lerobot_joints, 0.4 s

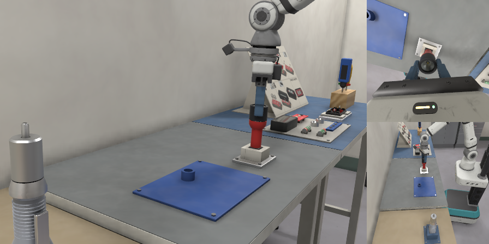R joints -17 16 111 0 53 160, 503 136 936, 0 0 -100, 59 -81 0, 44. Torso joints 410. Camera -62 930 1121, 71 -67 -23, -68 -73 4
{"j1.pos": -16.9, "j2.pos": 16.0, "j3.pos": 111.4, "j4.pos": 0.3, "j5.pos": 52.7, "j6.pos": 160.4, "grip.pos": 40, "t1.pos": 409.7}

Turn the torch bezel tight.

{"j1.pos": -16.8, "j2.pos": 15.8, "j3.pos": 111.7, "j4.pos": 0.2, "j5.pos": 52.0, "j6.pos": 163.5, "grip.pos": 32, "t1.pos": 409.6}
